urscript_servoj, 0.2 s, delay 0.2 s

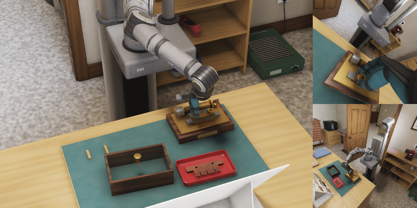R joints 24 72 65 55 -43 104 -140, 520 37 94, 14 -4 -99, -96 24 -15, 14, tips 12 27 104, 21 53 105, 5 54 104. Torso joints 557. Base. Camera 1693 -472 1221, -73 23 -65, 33 94 -3
servoj([0.4106, 1.2594, 1.1378, 0.9525, -0.7508, 1.8104, -2.4439])
rq_move(212)
set_thumb([0.012, 0.027, 0.104])
set_index([0.021, 0.053, 0.105])
set_middle([0.005, 0.054, 0.104])
set_torso([0.557])
set_base([0.000, 0.000, 0.0000])

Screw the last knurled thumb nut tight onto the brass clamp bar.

servoj([0.6902, 1.1569, 1.1552, 1.2715, -0.5233, 1.3370, -1.6300])
rq_move(254)
set_thumb([0.014, 0.039, 0.100])
set_index([0.019, 0.048, 0.104])
set_middle([0.005, 0.050, 0.103])
